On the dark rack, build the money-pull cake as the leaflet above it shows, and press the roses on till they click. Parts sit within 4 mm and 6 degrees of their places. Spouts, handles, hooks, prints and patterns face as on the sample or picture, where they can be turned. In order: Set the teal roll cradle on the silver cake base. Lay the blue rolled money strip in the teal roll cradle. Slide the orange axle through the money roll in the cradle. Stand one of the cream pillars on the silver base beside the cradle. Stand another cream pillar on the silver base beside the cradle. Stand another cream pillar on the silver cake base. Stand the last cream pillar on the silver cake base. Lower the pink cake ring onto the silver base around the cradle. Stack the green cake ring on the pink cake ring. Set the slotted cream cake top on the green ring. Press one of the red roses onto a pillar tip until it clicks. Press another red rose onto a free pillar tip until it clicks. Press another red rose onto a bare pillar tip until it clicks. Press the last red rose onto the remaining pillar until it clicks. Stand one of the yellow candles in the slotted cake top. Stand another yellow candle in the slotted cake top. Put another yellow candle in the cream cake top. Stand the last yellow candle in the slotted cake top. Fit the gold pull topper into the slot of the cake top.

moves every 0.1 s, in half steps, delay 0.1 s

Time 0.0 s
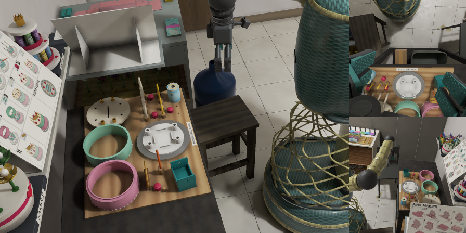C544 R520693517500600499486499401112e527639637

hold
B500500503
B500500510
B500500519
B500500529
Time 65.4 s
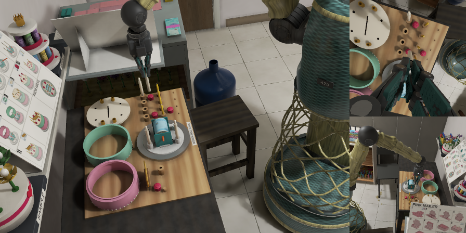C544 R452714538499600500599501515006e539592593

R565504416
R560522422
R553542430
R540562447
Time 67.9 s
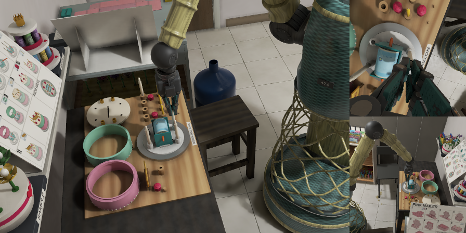C544 R473738512499600500599501515006e536595569

R500518500
R500516500
R500516500
R502518501
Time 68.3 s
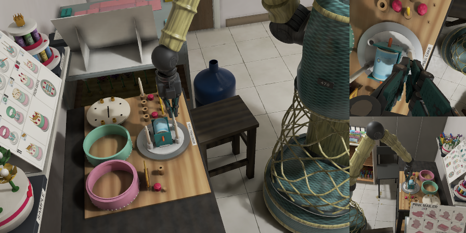C544 R473740512499600500599501515006e535596568

R502522501
R500500500
hold
hold
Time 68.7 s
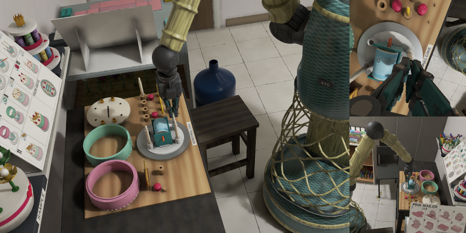C544 R473740512499600500599501515006e536595568

hold
hold
hold
R500500500497500500516
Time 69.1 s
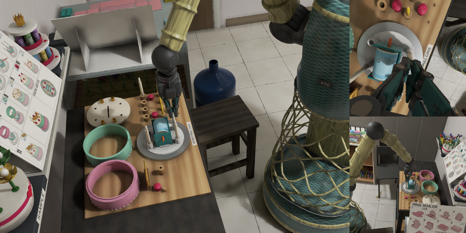C544 R473740512499600500599501515006e535595568

hold
R500500500500500500500
hold
hold
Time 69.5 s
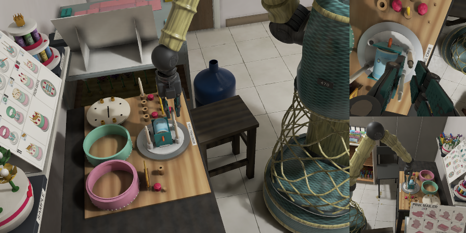C544 R473740512499600499599501515022e535596569

hold
R500494500
R500486500
R501476498
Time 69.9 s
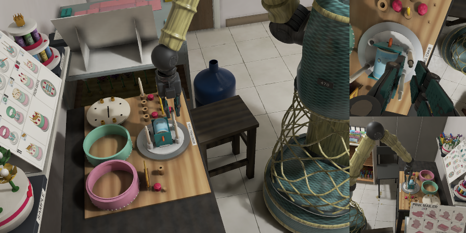C544 R473740512499600499599501515022e535595569

R499466504
R484454528
R466446555
R454452571
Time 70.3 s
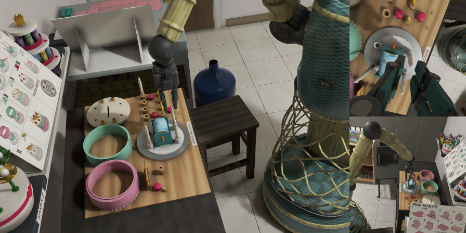C544 R470731516499600499599501515022e538593574

R449464580
R448480582
R448492585
R445502585
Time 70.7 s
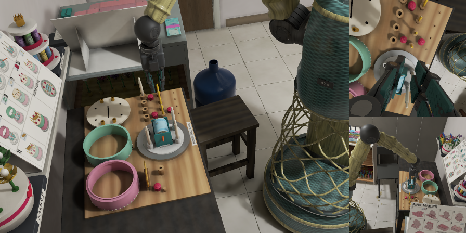C544 R459724534499600499599501515022e537593589

R445510585
R448522582
R450532579503498500500
R454542571e462524520
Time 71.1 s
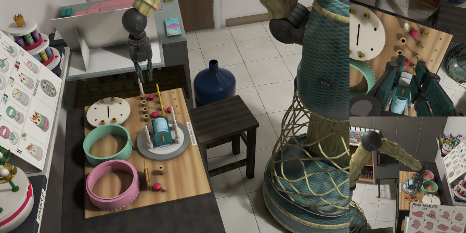C544 R447728552500600499599500516022e531596600

R460548561e469518489
R472540545e477512480
R483526525e482508490
R494512510e491504498
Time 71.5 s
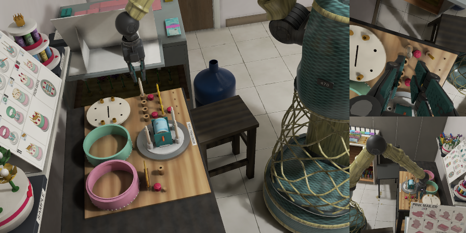C544 R439737564500600499599500516022e524601602

Re497502497
R501500498
hold
hold
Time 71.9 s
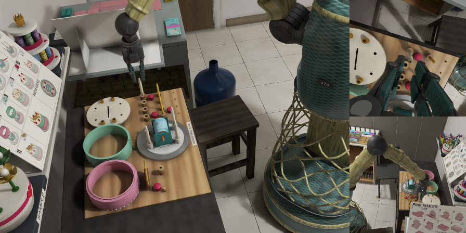C544 R439738565500600500599500516022e523601602

hold
R503514500
R503526500
R501530498
R500524500
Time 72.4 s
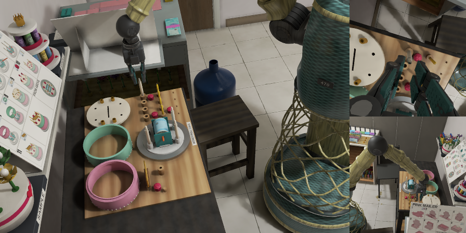C544 R439741565500600500599500516022e521602601

R500514500
hold
R501498498
R501498498500500500478
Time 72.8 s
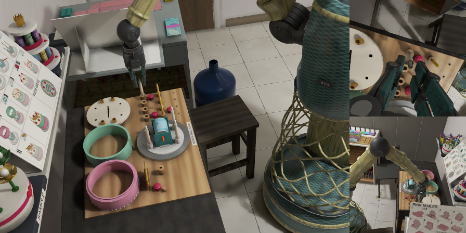C544 R439745565500600500599500516022e519604600

hold
hold
hold
hold
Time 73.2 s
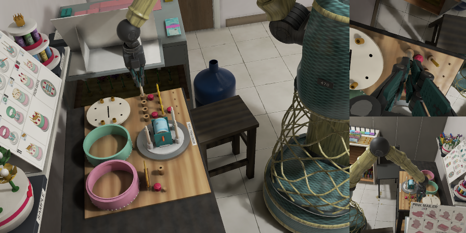C544 R439745565500600500599500516006e519604600

hold
R502492501
R502482501
R501466498
R502454491
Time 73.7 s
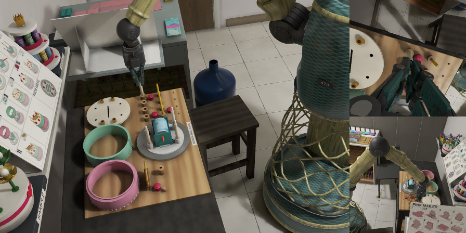C544 R439743565500600500599500516006e520603601

R507450461
R512452428
R513464408
R514476401
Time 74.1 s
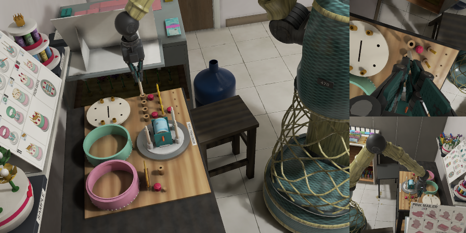C544 R440733557500600500599500516006e525599597

R514488401
R515496400
R515502397
R515504397
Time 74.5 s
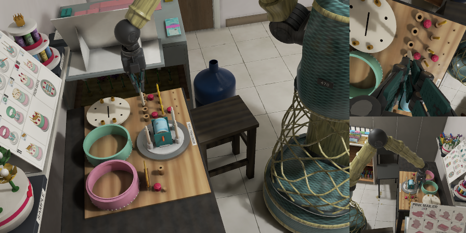C544 R443729535500600500599500516006e526599584

R514510401
R512512410
R511512433e497510452
R507508458e499506467
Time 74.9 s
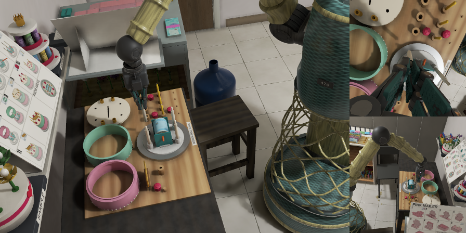C544 R446731514500600500599500516006e525601569

R503502481
R501500496
hold
hold
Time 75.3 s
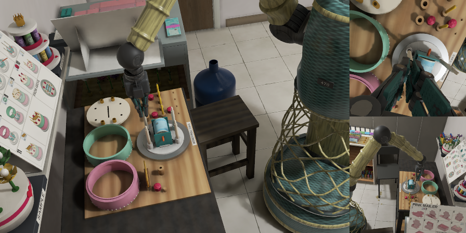C544 R447732508500600500599500516006e525602564

hold
R500502500
R500506500
R500510500
R500510500
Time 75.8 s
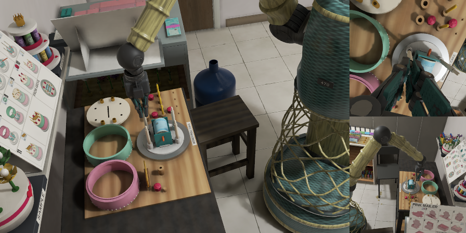C544 R447733508500600500599500516006e524602564

R502510501
R502510501
R501512498
R501512498
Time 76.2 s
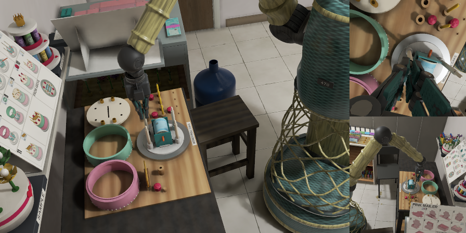C544 R447736508500600500599500516006e523603564

R500512500
R500514500
R500514500
R500514500
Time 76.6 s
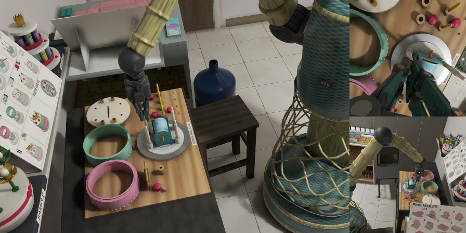C544 R447738508500600500599500516006e522604563

R500514500
R500514500
R500514500
R500514500
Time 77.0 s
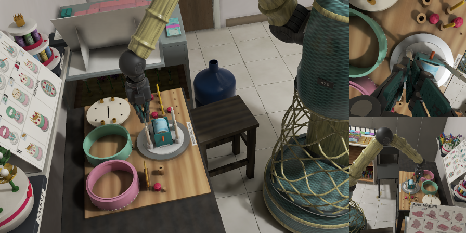C544 R447740508500600500599500516006e521605562

R500518500
R500522500
R500502500
hold
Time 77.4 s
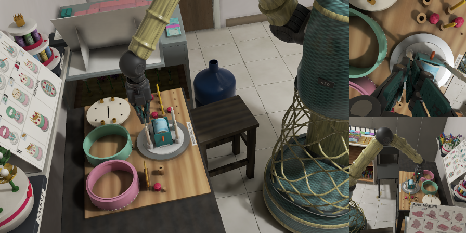C544 R447741508499600500599500516006e521605561

hold
hold
hold
hold
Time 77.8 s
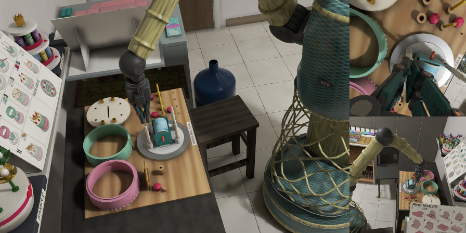C544 R447741508500600500599500516006e521605562

R500500500500500500516
R500498500
hold
hold
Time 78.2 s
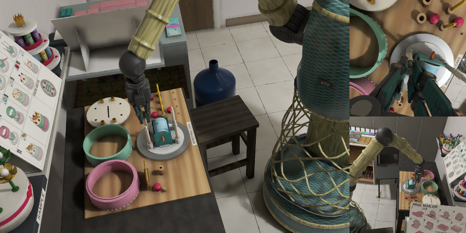C544 R447741508500600500599500516021e521605562

hold
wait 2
R501494498
R501486498
R500476500
